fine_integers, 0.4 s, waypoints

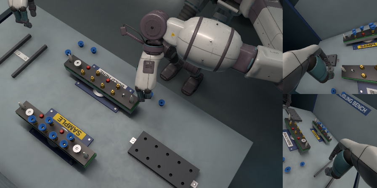R 759 -358 209, 0 0 -100, 86 51 0, 19, tips 21 31 153, 23 85 155, 8 55 93. L 717 160 165, 1 1 -100, -83 -56 -1, 8, tips 22 -39 153, 24 -80 155, 9 -56 79. Base. Camera 1088 428 1058, -36 -27 -89, -63 78 2
75923,-35754,20865,-15479,-27298,47,1894,2130,3065,15298,2272,8528,15450,846,5469,9339,71662,16000,16529,-27607,14729,-34,848,2152,-3886,15258,2386,-7958,15475,900,-5591,7853,0,0,0

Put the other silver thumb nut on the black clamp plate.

75913,-35803,20876,-15479,-27302,15,1945,2137,3027,15305,2260,8544,15452,842,5474,9356,73848,8580,15446,-28982,11708,-53,0,2334,-5163,14910,2573,-6580,15101,902,-5596,7846,2,5,-5
